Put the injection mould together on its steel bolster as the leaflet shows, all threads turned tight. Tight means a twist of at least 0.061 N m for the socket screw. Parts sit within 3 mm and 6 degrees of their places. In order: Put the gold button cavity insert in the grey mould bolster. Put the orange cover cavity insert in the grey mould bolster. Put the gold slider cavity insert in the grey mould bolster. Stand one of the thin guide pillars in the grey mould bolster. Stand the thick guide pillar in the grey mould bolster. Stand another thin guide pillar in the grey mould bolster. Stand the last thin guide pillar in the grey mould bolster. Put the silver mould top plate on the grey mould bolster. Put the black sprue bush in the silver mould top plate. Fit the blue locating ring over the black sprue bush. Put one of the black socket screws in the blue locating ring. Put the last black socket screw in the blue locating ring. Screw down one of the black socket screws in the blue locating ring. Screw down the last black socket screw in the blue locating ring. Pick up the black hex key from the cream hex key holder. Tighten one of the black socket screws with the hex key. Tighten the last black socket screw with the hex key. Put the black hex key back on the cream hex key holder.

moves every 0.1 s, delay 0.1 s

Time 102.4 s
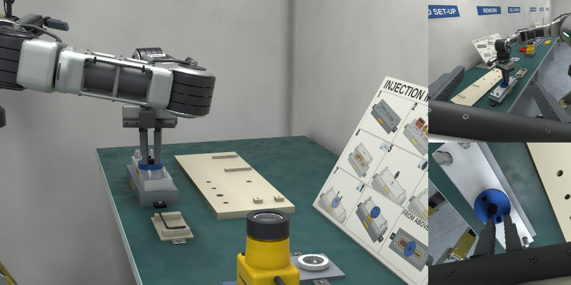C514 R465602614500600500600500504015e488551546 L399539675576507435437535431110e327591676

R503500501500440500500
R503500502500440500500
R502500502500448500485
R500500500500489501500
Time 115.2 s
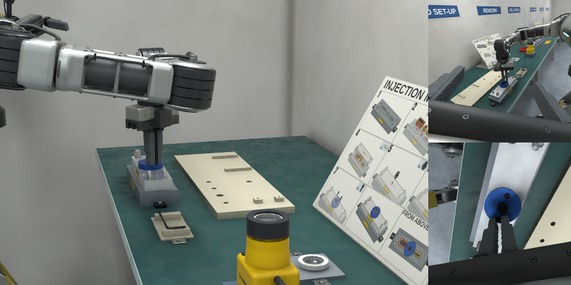C514 R466603614500600500578500562007e488549546 L399539675576507435437535431110e327591676

R497500499500560500500
R497500500500560500500
R497500501500560500500
R497500501500552499510
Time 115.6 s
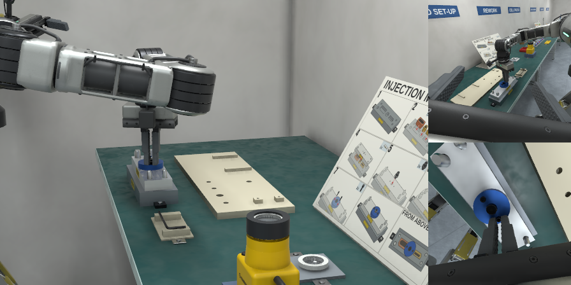C514 R465603614500600500598500478007e488550546 L399539675576507435437535431110e327591676

R500499500500511500508
R502500500500466500500
R503500500500444500500
R503500500500440500500
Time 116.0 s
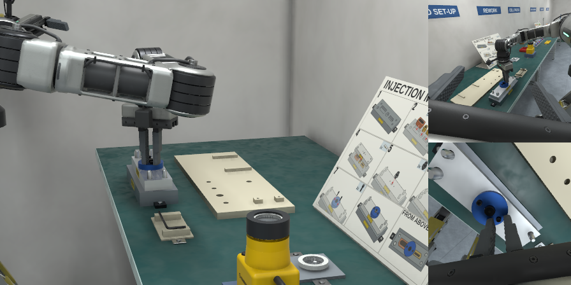C514 R465603614500600500598500482015e488551546 L399539675576507435437535431110e327591676

R503500500500440500500
R503500501500440500500
R502500502500440500500
R501500502500448500485
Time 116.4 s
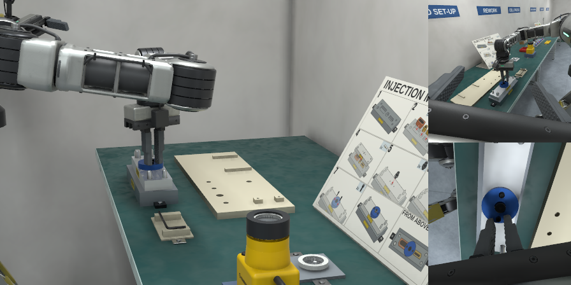C514 R466602615500600500576500565015e489548546 L399539675576507435437535431110e327591676

R500500500500489500500
R499500498500534500500
R498500498500556500500
R498500498500560500500
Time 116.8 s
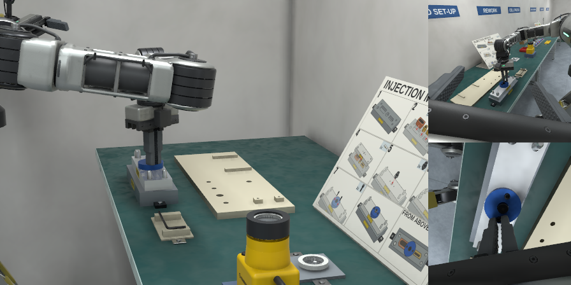C514 R466603615500600500578500562007e489548546 L399539675576507435437535431110e327591676

R497500499500560500500
R497500500500560500500
R497500500500560500500
R497500501500552500510e500502500
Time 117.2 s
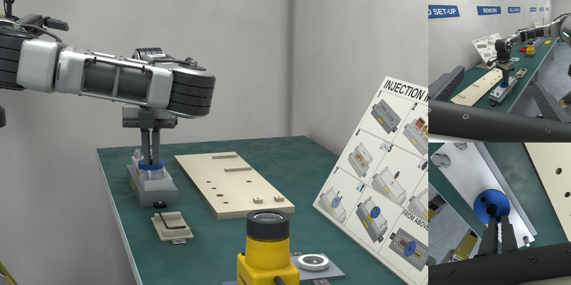C514 R465603614500600500598500478007e488551546 L399539675576507435437535431110e327591676

R499500500500511500508
R502500499500466500500
R503500499500444500500
R503500500500440500500
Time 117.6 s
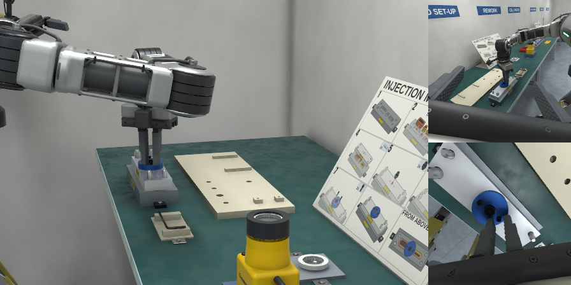C514 R465603614500600500598500482015e488551546 L399539675576507435437535431110e327591676

R503500501500440500500
R503500501500440500500
R503500502500440500500
R502500502500448500485
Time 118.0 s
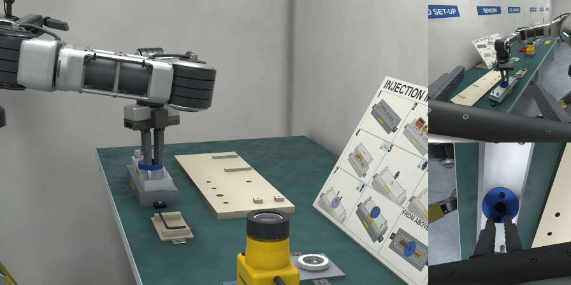C514 R466603614500600500576500565015e488548546 L399539675576507435437535431110e327591676

R500499501500489500500
R499500499500534500500
R498500498500556500500
R497500499500560500500
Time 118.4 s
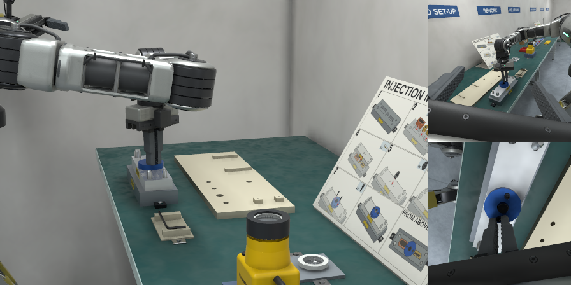C514 R466603614500600500578500562007e489548546 L399539675576507435437535431110e327591676

R497500499500560500500
R497499500500560500500
R497499501500560500500
R497499501500552500510e499502503
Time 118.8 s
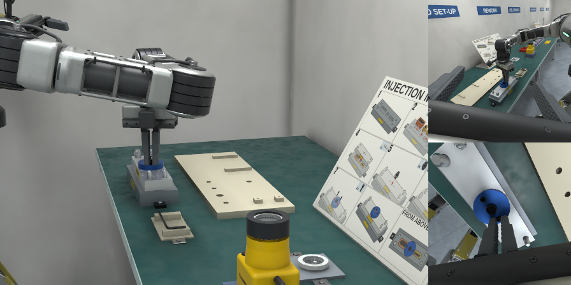C514 R465603614500600500598500478007e488551546 L399539675576507435437535431110e327591676

R499499500500511500508
R501499500500466500500
R503501499500444500500
R504501500500440500500
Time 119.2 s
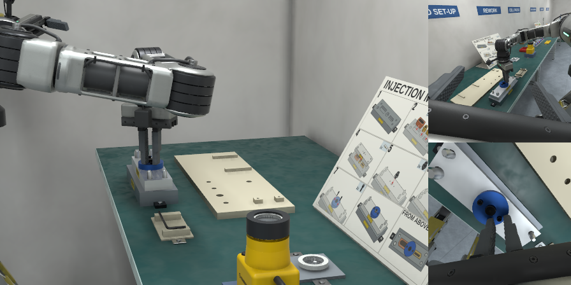C514 R465602614500600500598500482015e488551546 L399539675576507435437535431110e327591676

R503500500500440500500
R503500501500440500500
R503500502500440500500
R502500502500444501500
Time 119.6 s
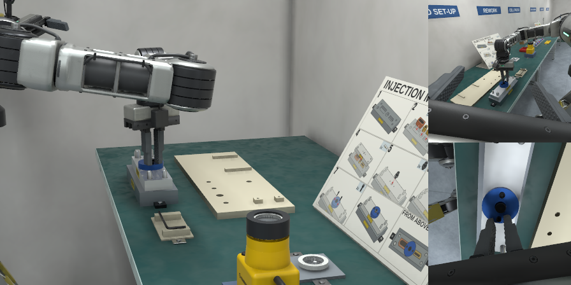C514 R466603615500600500576500565015e488548546 L399539675576507435437535431110e327591676

R501500501500465501500
R500500500500487500500
R500500500
hold
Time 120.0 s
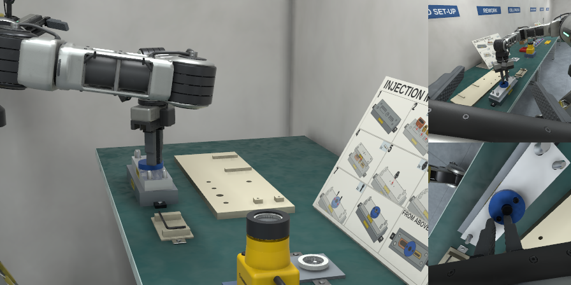C514 R467603615500600500542500591015e489547546 L399539675576507435437535431110e327591676

R500500500500504500485
R499500499500525500500
R498500498500547500500
R498500498500558500500
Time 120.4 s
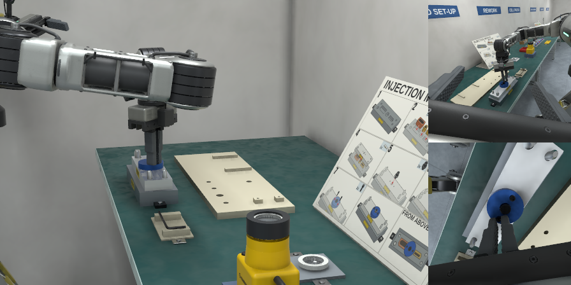C514 R466603615500600500563500578007e489548546 L399539675576507435437535431110e327591676

R497500499500560500500
R497500499500560500500
R497500500500560500500e499503502
R497500500500560500500
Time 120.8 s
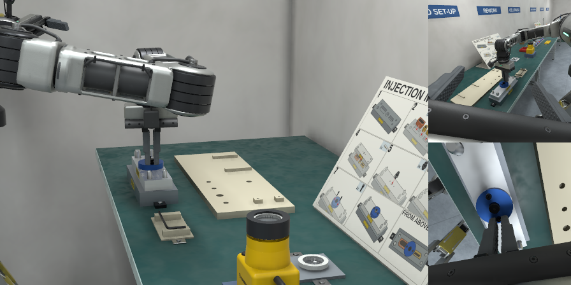C514 R465602614500600500600500501007e488550546 L399539675576507435437535431110e327591676

R497500501500556500510
R498500501500536500507
hold
R500500500500502500500
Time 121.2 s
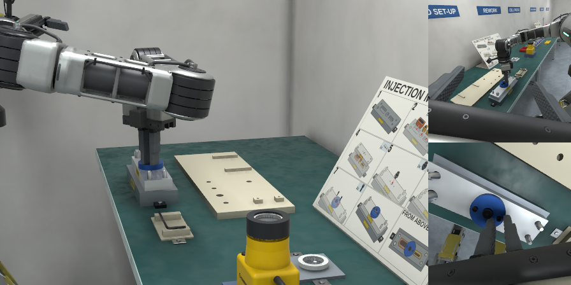C514 R464602614500600500580500440015e488552546 L399539675576507435437535431110e327591676

R500499500500499500500
R500494501500495500500
R499490503500490500500
R499491506500479500500
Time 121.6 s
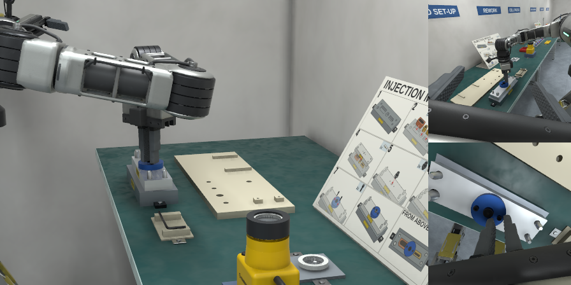C514 R464601615500600500583500444015e488552547 L399539675576507435437535431110e327591676

R499495508500468500500
R498498509500462500500
R497499510500460500500
R498500510500459500500
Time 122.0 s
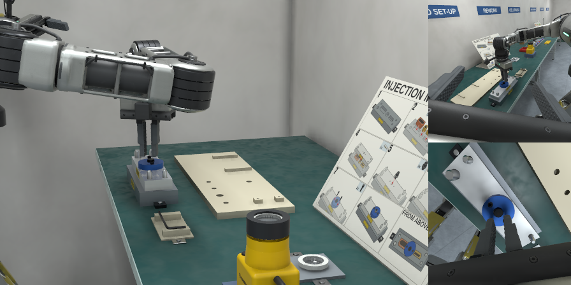C514 R463599618500600500599500488015e488549550 L399539675576507435437535431110e327591676

R498500511500459500500
R497500511500460500500
R497501510500460500500
R498502509500461500500
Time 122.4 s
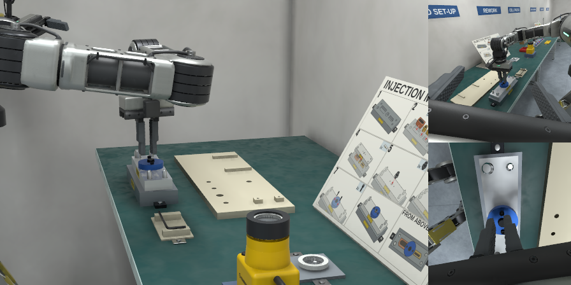C514 R462599623500600500588500547015e487548555 L399539675576507435437535431110e327591676

R499503509500465500500
R499507506500476500500
R499510503500488500500
R499508501500495500500
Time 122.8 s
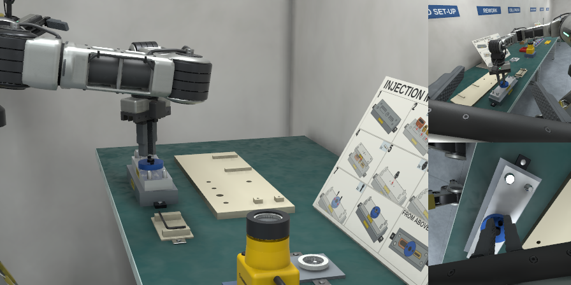C514 R462601626500600500561500580015e487547558 L399539675576507435437535431110e327591676

hold
hold
hold
R501500500500522500485
R502499501500544500500
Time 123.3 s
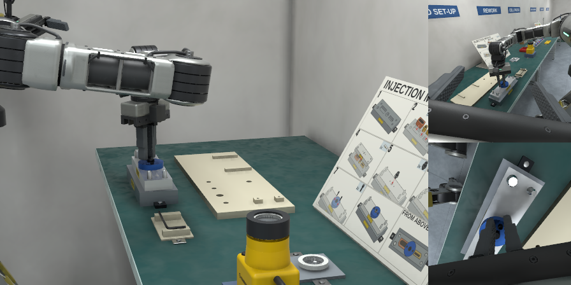C514 R461603626500600500559500581015e487548559 L399539675576507435437535431110e327591676

R503499501500553500500
R503499501500554500500
R503499500500554500500
R503499500500553499500
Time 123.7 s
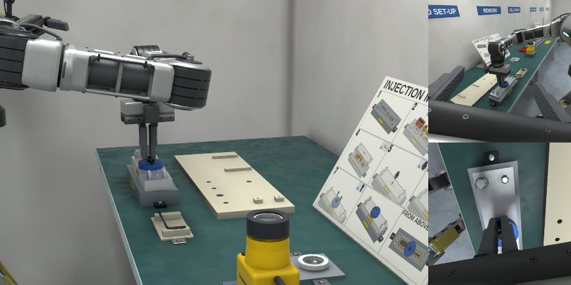C514 R462602627500600500597500523007e486550559 L399539675576507435437535431110e327591676

R502499499500553499500
R502499499500546500510
R500499500500507500508
R498500501500465500500
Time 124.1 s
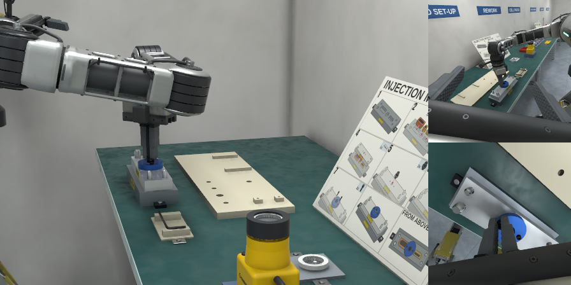C514 R463602626500600500587500450016e486553558 L399539675576507435437535431110e327591676

R496501501500444500500
R497500500500440500500
R497500499500440500500
R497500499500440500500
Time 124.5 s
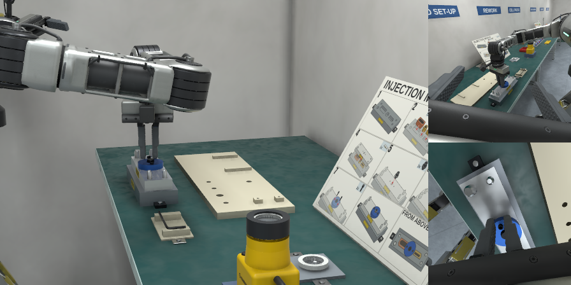C514 R462602627500600500599500515015e486550559 L399539675576507435437535431110e327591676

R498500498500440500500
R498500498500448500485
R500500500500489500500
R501500501500534500500
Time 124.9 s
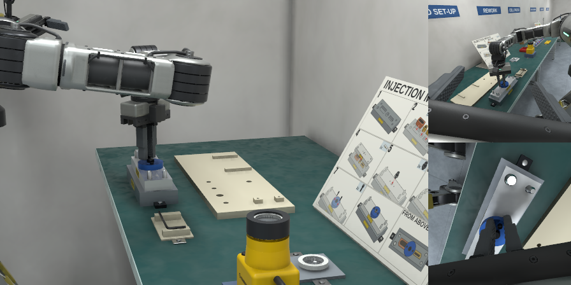C514 R461602626500600500554500584011e487548558 L399539675576507435437535431110e327591676

R503500502500556500500
R503500502500560500500
R503500501500560500500
R503500500500560500500
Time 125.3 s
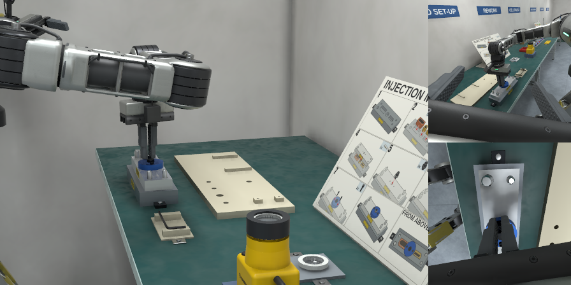C514 R462602626500600500594500533007e486550559 L399539675576507435437535431110e327591676

R503500499500560500500
R502500499500552500510
R500500500500510500508
R498500501500466500500
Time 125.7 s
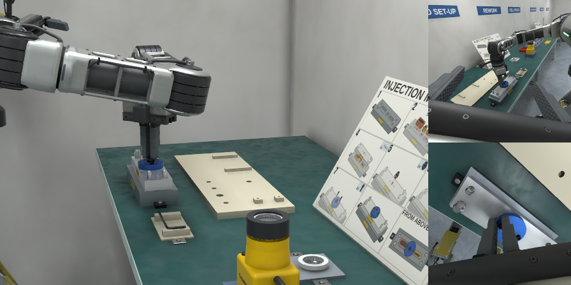C514 R463602626500600500587500451018e486553558 L399539675576507435437535431110e327591676

R497500501500444500500
R497499500500440500500
R497500499500440500500
R497500499500440500500
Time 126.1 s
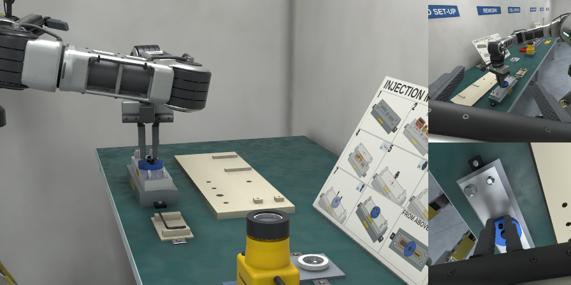C514 R462602627500600500599500515015e486550559 L399539675576507435437535431110e327591676

R498500498500440500500
R499500498500448500485
R500500500500490500500
R501500502500534500500
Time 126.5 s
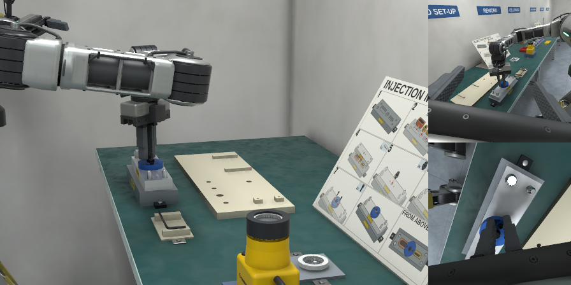C514 R461602626500600500554500584007e487548558 L399539675576507435437535431110e327591676

R502500502500556500500
R503500502501560500500
R503500501501560500500
R503500500500560500500
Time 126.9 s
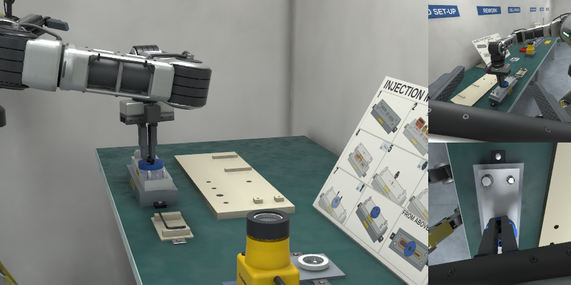C514 R462602626500600500594500533007e486550559 L399539675576507435437535431110e327591676

R503500500500560500500
R502499499500552500510
R500499500500510500508
R498500501500466500500
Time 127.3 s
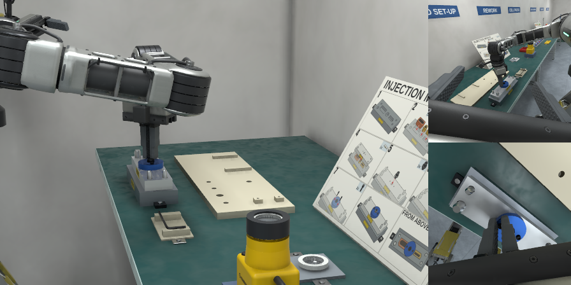C514 R463602626500600500587500451017e486553558 L399539675576507435437535431110e327591676

R497501501500444500500
R497500500500440500500
R497500499500440500500
R497500499500440500500
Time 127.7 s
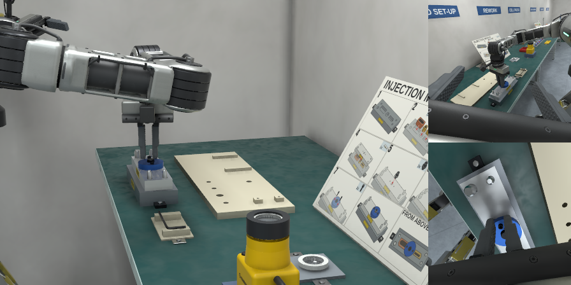C514 R462602627500600500599500515015e486551558 L399539675576507435437535431110e327591676

R498500498500440500500
R498500498500448500485
R500500499500490500500
R501500501500534500500
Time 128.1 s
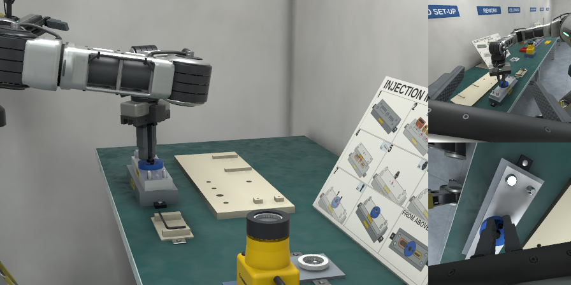C514 R461602626500600500554500584007e487548558 L399539675576507435437535431110e327591676

R502500502500556500500
R503499502500560500500
R503499501500560500500
R503499500500560500500
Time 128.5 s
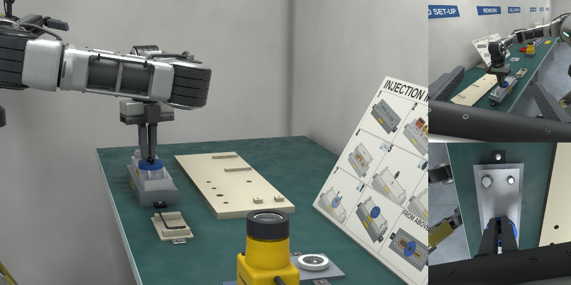C514 R462602626500600500594500533007e486550559 L399539675576507435437535431110e327591676

R503499499500560500500
R503499499500556500500
R501499499500535500500
R500499500500513500500
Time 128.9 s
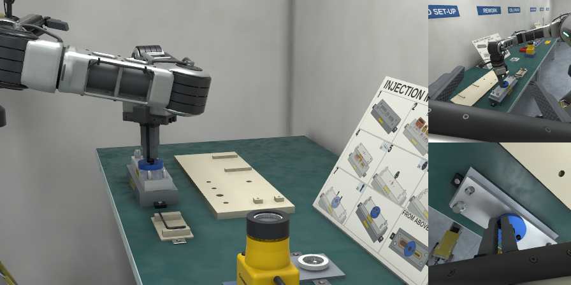C514 R463602626500600500586500449007e486553558 L399539675576507435437535431110e327591676

hold
hold
hold
hold
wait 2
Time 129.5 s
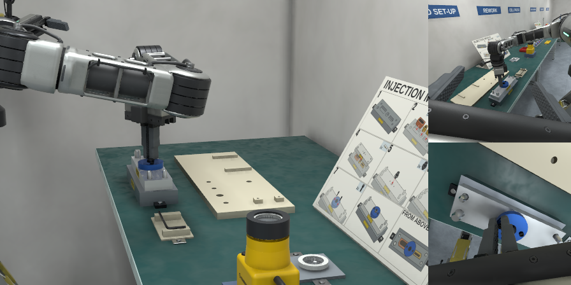C514 R464602626500600500580500440007e486553558 L399539675576507435437535431110e327591676

hold
R498498501500475500510
R497498501500450500508
R497499501500441500500
R497501500500441500500
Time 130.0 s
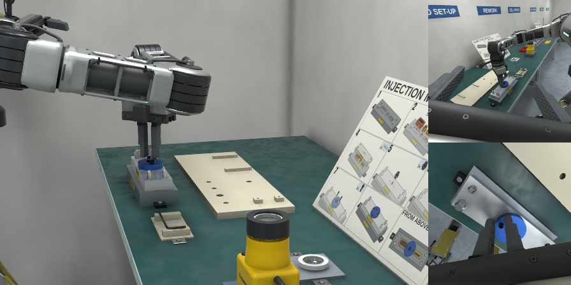C514 R463602627500600500596500472016e486552558 L399539675576507435437535431110e327591676

R497501499500440500500
R498500498500440500500
R498499498500440500500
R498500498500448500485
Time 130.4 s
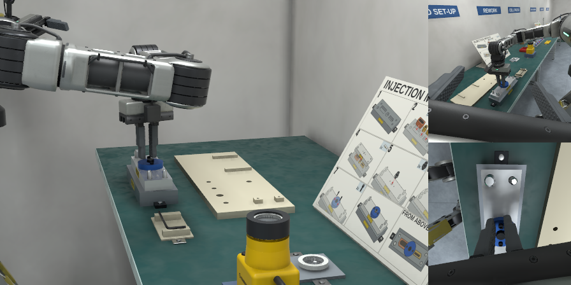C514 R462602626500600500583500556015e486549559 L399539675576507435437535431110e327591676

R500500500500489500500
R501500502500534500500
R502500502500556500500
R503500502500560500500
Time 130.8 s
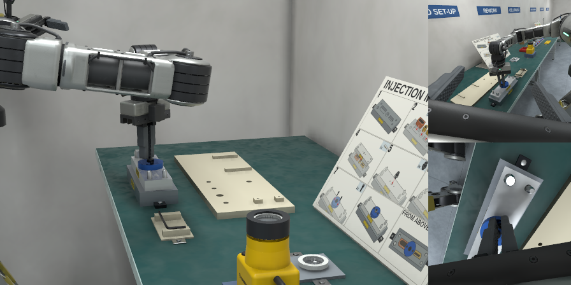C514 R461602626500600500571500571007e486549559 L399539675576507435437535431110e327591676

R503500501500560500500
R503500500500560500500
R503500499500560500500
R502500499500552500510
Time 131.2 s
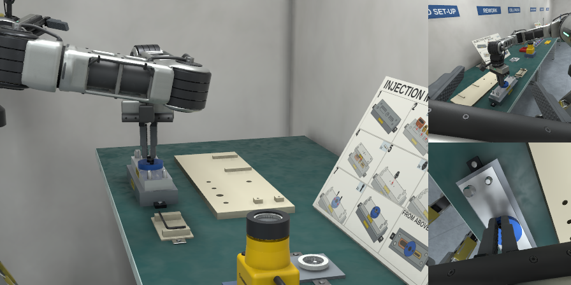C514 R463602627500600500599500489007e486551559 L399539675576507435437535431110e327591676

R500500500500511500508
R498500501500466500500
R497500501500444500500
R497500500500440500500
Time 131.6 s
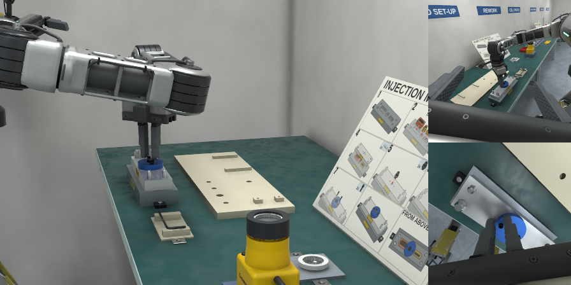C514 R463602627500600500596500471015e486552558 L399539675576507435437535431110e327591676

R497500499500440500500
R497500498500440500500
R498499498500440500500
R498500498500448500485
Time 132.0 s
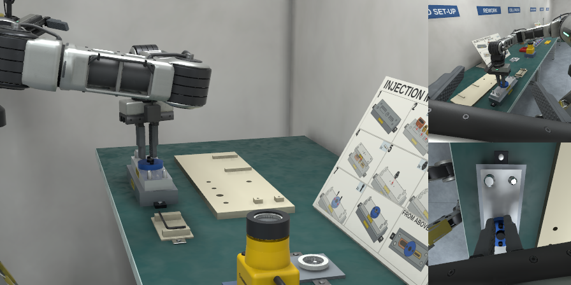C514 R462602626500600500583500556015e486549559 L399539675576507435437535431110e327591676

R500500500500490500500
R501500502500534500500
R502500502500556500500
R503500502501560500500
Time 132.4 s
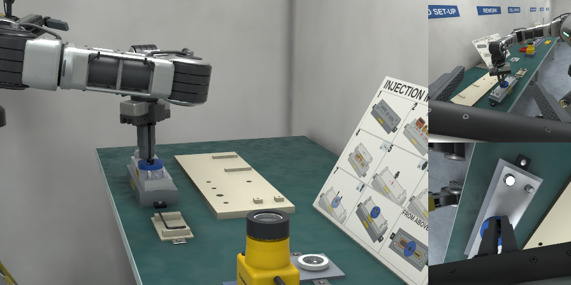C514 R461602626500600500571500570007e486549559 L399539675576507435437535431110e327591676

R503500501501560500500
R503500500500560500500
R503500499500560500500
R502500499500552500510e500502499
